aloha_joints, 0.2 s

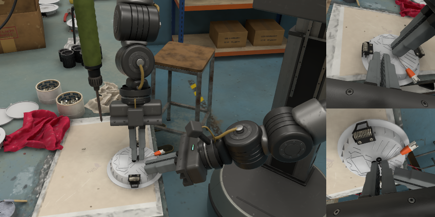R joints 92 20 -121 72 -40 5 107, 680 -164 827, 29 24 -93, -64 77 0, 5. L joints 71 3 -115 56 7 3 86, 690 -117 823, 45 -79 -41, -87 -50 -1, 4. Torso joints 712. Camera 1069 211 1327, -65 -50 -57, -61 79 0
[1.244, 0.060, -2.008, 0.974, 0.125, 0.053, 1.508, 0.04, 1.605, 0.352, -2.112, 1.263, -0.695, 0.082, 1.871, 0.05, 0.712]

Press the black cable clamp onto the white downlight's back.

[1.241, 0.054, -2.010, 0.960, 0.115, 0.060, 1.512, 0.07, 1.601, 0.352, -2.113, 1.256, -0.693, 0.084, 1.867, 0.14, 0.712]
